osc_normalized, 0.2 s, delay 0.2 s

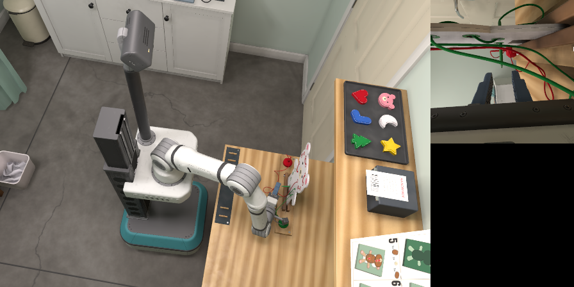R 566 -16 91, 32 93 -16, 3 -18 -98, 30. Base. Camera 239 -630 1615, 1 47 -89, 99 11 7

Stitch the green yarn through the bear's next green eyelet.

[0.000, 0.000, 0.000, 0.000, 0.000, 0.000, 0.45, 0.000, 0.000, 0.000]
